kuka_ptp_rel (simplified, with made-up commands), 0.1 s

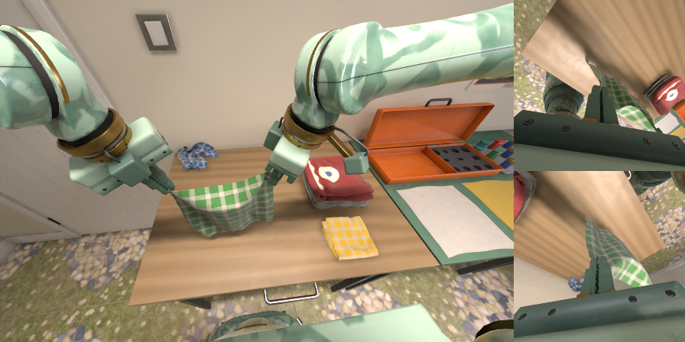R joints 126 38 -100 130 126 -82 -124, 370 -78 1079, 14 23 -96, -85 53 0, 2. L joints 110 48 -82 132 133 -104 -33, 374 134 1085, 14 -18 -97, 47 -85 23, 2. Torso joints 312. Base. Head -8 48. Camera 154 -11 1346, 66 -9 -74, -14 -99 0

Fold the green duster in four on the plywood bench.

R: PTP_REL {A1 0.16, A2 -0.11, A3 -0.08, A4 0.33, A5 0.04, A6 -0.07, A7 0.36}
R: GRIP(0.4)
L: PTP_REL {A1 0.91, A2 -0.28, A3 -0.96, A4 0.11, A5 0.23, A6 0.39, A7 3.99}
L: GRIP(0.0)
